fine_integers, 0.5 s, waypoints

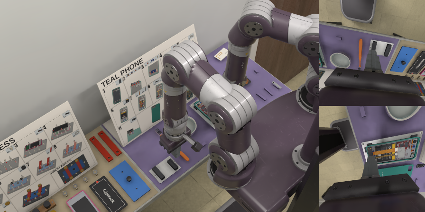R 285 -51 66, 0 0 -100, 100 0 0, 0. L 286 201 92, 0 0 -100, 1 100 0, 0. Base. Camera -296 679 1401, 48 -35 -81, -63 -77 -4
28492,-5064,6614,22218,22169,60,0,28582,20088,9247,132,31366,28,0,0,0,0

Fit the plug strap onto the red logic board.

28491,-5054,7288,22291,22114,-158,17,28533,20090,9263,-1,31332,-67,0,20,-11,-2
